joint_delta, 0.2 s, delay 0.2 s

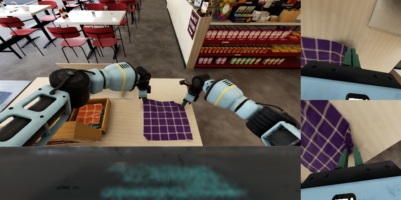R joints 65 31 -65 67 72 -77 -30, 539 -224 32, -1 21 -98, 86 -50 -11, 18. L joints 91 3 -111 52 -88 65 -39, 565 42 59, 8 0 -100, 100 -1 8, 2. Torso joints 506. Base. Head 0 52. Camera 105 0 624, 62 0 -78, 0 -100 0

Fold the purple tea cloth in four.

R522474495434487497469500 L500500500500500500500500 B500500500 E499500
